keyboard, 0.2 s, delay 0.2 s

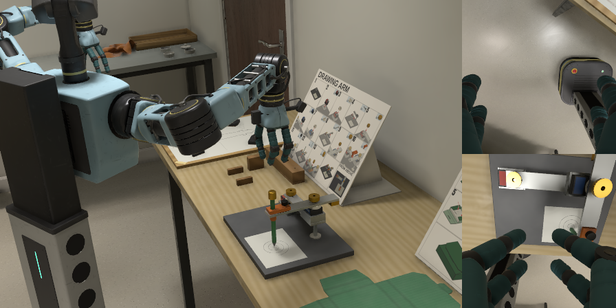R 57 615 1369, -2 100 -3, 41 -1 -91, 25, tips 19 -20 131, 19 21 131, -19 20 131, -19 -21 131. L -526 540 2043, 0 100 0, 77 0 -64, 112, tips 19 66 131, 19 -66 131, -19 -66 131, -19 66 131. Base. Camera 830, -3 40 91, 100 8 0

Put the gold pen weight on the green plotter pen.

R> d3 f2 w11
